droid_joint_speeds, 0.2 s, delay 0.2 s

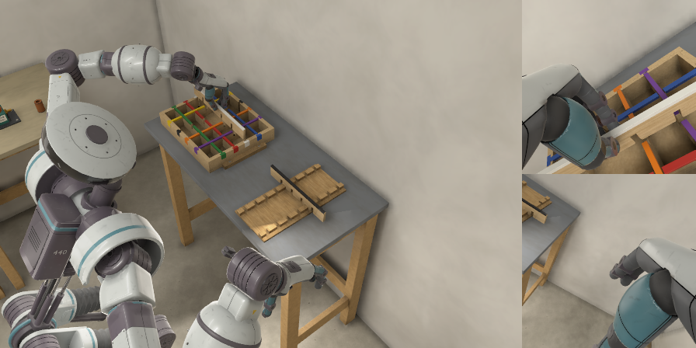R joints -33 68 119 122 102 -98 13, 377 -582 297, 0 0 -100, 100 0 0, 119, tips 21 -14 152, 30 130 154, 6 130 155. L joints 150 69 -105 115 72 -68 50, 745 339 120, 0 1 -100, -100 -1 0, 3, tips 21 -45 152, 33 -69 154, 7 -69 154. Torso joints 273. Base. Camera -40 -1067 1366, 40 57 -72, 81 -59 -2

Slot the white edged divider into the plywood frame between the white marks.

[0.00, 0.00, 0.00, 0.00, 0.00, 0.00, 0.00, 0.00, 0.000, 0.000, 0.000, 0.000, 0.000, 0.000, 0.000, 0.000, 0.000, -0.05, 0.01, -0.01, 0.03, -0.07, 0.03, 0.04, 1.00, 0.000, 0.000, 0.000, 0.000, 0.000, 0.000, 0.000, 0.000, 0.000, 0.000, 0.000, 0.000, 0.00]
